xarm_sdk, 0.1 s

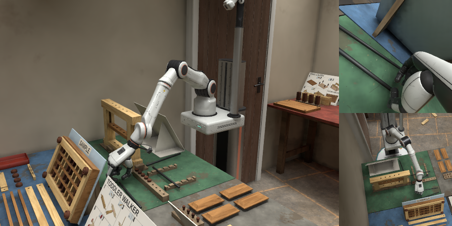R 779 200 786, 1 -14 -99, 100 -4 1, 6, tips 24 47 155, 25 86 157, 9 62 105, -14 57 94, -30 56 85. Base. Camera 1351 1583 1595, -52 -81 -29, -84 54 0
arm.set_servo_cartesian([779.2, 199.6, 785.6, 179.3, 8.2, 87.6])
arm.set_gripper_position(35)
arm.move_thumb(24.1, 47.1, 154.6)
arm.move_index(25.0, 86.5, 157.0)
arm.move_middle(9.1, 61.6, 105.3)
arm.move_ring(-14.1, 56.9, 93.6)
arm.move_little(-30.1, 55.5, 84.5)
base.move(0.0, 0.0, 0.0)

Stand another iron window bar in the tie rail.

arm.set_servo_cartesian([779.8, 199.6, 781.5, 179.0, 8.2, 87.7])
arm.move_thumb(24.3, 47.4, 154.6)
arm.move_index(24.9, 85.8, 156.8)
arm.move_middle(8.3, 61.9, 105.8)
arm.move_little(-30.4, 55.8, 84.7)
base.move(0.1, 0.0, 0.0)
